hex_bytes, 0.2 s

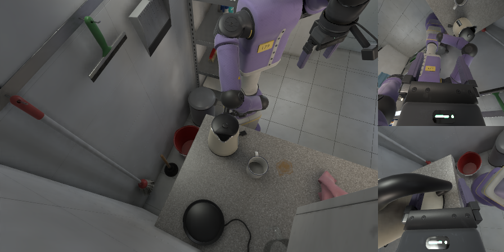R 98 901 526, -77 62 14, 45 37 81, 68. L 285 432 401, 0 100 0, -93 0 -36, 68. Camera 1004, -9 89 45, 99 10 0

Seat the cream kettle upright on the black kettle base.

805803871800800800000800800800800800800000
